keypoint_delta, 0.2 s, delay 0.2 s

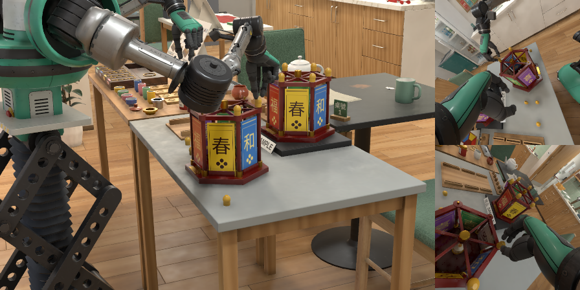R 98 402 1646, 0 100 0, 41 0 91, 12, tips 15 34 124, 24 60 125, 6 61 126, -10 40 66, -21 39 59. L -108 331 1854, -1 100 0, -65 0 76, 20, tips 15 -23 124, 15 -71 126, 6 -44 74, -10 -41 66, -22 -39 60. Base. Camera 1398, -1 32 95, 100 3 0

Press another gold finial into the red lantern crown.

R500498500505499511496499490t500508500i499492500m500491500r500500500l500500500 L500500500497500503503500497t500500500i500500500m500500500r500500499l500500500 B500500500
